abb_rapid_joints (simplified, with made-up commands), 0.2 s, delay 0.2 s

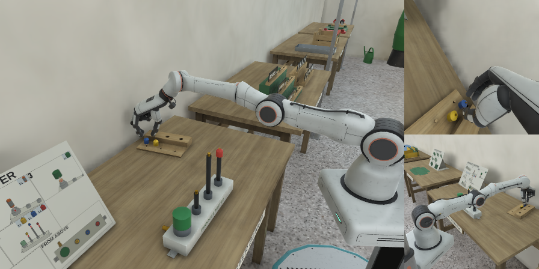R joints 29 81 10 4 60 -57, 884 -375 65, 8 -11 -99, 100 4 8, 31, tips 21 40 176, 33 92 178, 9 92 178, -14 57 94, -30 55 85. Torso joints 476. Base. Camera 585 794 697, 3 -88 -48, -100 -4 1
MoveAbsJ [29.2,80.6,10.4,4.2,60.1,-57.1], v10, fine, tool0;
g_MoveTo 30.7;
Set_thumb [21.1,40.3,176.4];
Set_index [33.3,92.2,178.0];
Set_middle [8.7,92.5,177.6];
Set_ring [-13.7,56.8,94.1];
Set_little [-30.5,55.3,84.5];
Set_torso [475.9];
Set_base [0.0,0.0,0.0];

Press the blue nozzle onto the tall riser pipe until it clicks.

MoveAbsJ [28.4,80.3,11.8,2.1,57.2,-51.4], v50, fine, tool0;
g_MoveTo 30.6;
Set_thumb [21.0,40.4,176.4];
Set_index [33.5,92.8,178.0];
Set_middle [8.6,92.6,177.5];
Set_ring [-13.7,56.8,94.2];
Set_little [-30.2,55.3,84.6];
Set_base [-0.1,0.0,0.0];
